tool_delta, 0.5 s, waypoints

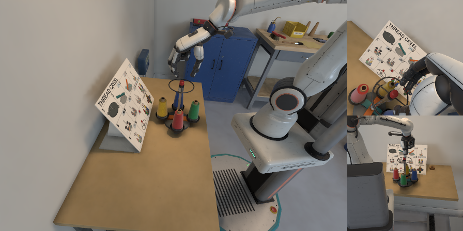R 80 367 709, 0 100 1, -100 0 -5, 50, tips 21 31 177, 33 102 178, 9 102 178, -14 58 91, -31 56 82. Base. Camera 666, 5 66 75, 100 -8 0

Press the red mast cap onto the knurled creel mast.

R435454464500500500501t500500500i500500500m500500500r500499503l501499503 B500500500
